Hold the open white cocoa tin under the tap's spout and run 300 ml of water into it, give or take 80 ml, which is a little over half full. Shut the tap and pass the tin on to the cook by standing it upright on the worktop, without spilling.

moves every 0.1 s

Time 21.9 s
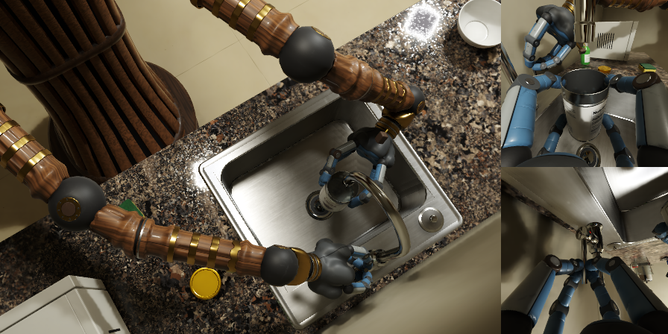C575 R569812270575566500550443565008t500485677i515501678m503512679r488495679e416756299 L559821319439517422437430534106t500564679i560498678m502439679r438502679e528735370

L499498501
Rt499512493i483493489m491479486r521506486
L498498501
R497498502500500500500t499512494m490479486r521507486
hold
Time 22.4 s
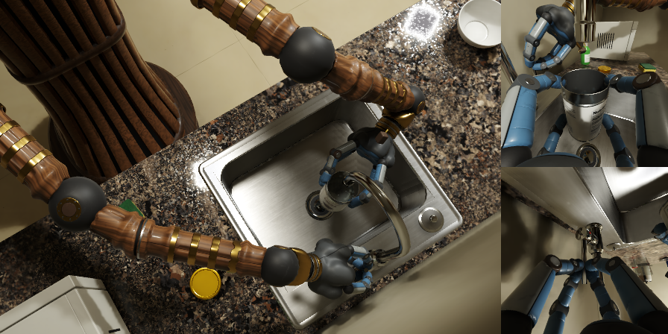C575 R569812270575567501550443565008t500485677i514501677m502512679r487496679e416756299 L560822320439517422437430534106t500564679i560498678m502439679r438502679e528735370

Rt499512494i483492490r521508486
hold
Rt499509495i487496493m492483490r517504490 L499498502
Rt500503499i495498498m497494497r506502497 L506498508
R497498501499500499500t500499500i501500500m500501500r499500500 L514498515
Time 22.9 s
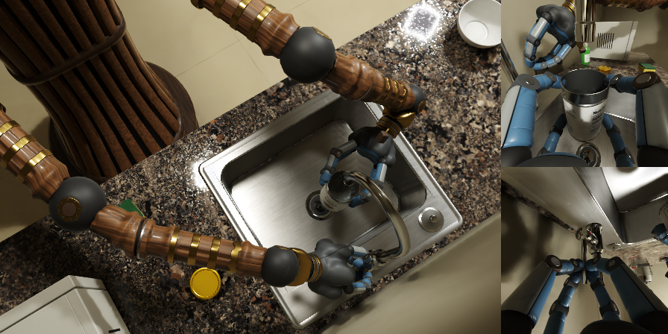C575 R569812270574567501550443565009t500485678i514501677m502513679r487496679e416756300 L561821321439517422437430534106t500564679i560498678m502439679r438502679e529735371

R498498500496499498500t500499500i501500500r499500500 L520497522500497500500
R499498499494497497500t500498499i502500499m500501499r498500499 L524496527500492500500e515503522
Rt500498499i502499499m499502499r498500499 L527496530500487500500e515497523
R497497499t500494500i505499500m499507500r493501500 L528496532500483500500t500489498i486502497m498515497r515498497e513493521
R490491500t500487501i513498501m498515500r486502500 L528496532500481500500e512492520
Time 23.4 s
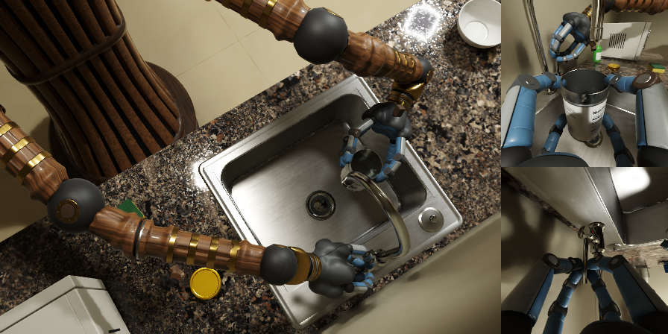C575 R570812269576565499547446570014t500482677i518501677m502516679r485496678e415757299 L574821333451517415433430524106t500564679i560498678m502439679r438502679e535734381

R482484501500500500500t500486501i519498501m498516500r484503500 L527496532500481500500e511493519
R475477502499500503500t500491501i512499501r488503500 L527495531500482499500i486505497m497515497r515497497
R472474503500500505500i505500501 L527496532500482499500
R474472504500499507500 L529494532500481500500e505500509
R476472506500499507500 L528495532500481500500
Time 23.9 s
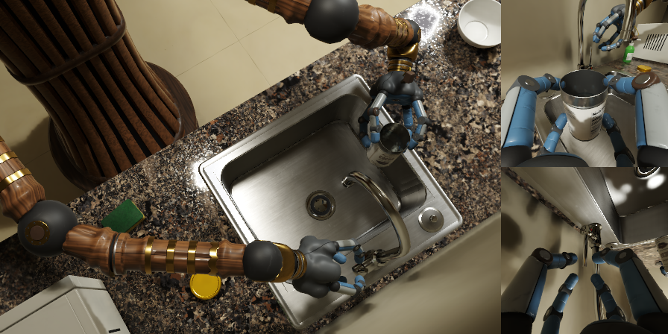C575 R559803269573568498550449570045t500468679i534500679m500532678r469499678e403752286 L592820350484517403428430499101t500562678i558495678m503441678r440504678e540729389

R479473507501499507500i499500500e496479493 L528496531500481500500e504501507
R481476505501500507500 L528495531500481499500e503501506
R483479505501500506500 L527495529500481499500e503500506
R486483505501499504500 L527495529500481500500e501505501
R492489503500499503500 L525495527500483500500e501505501
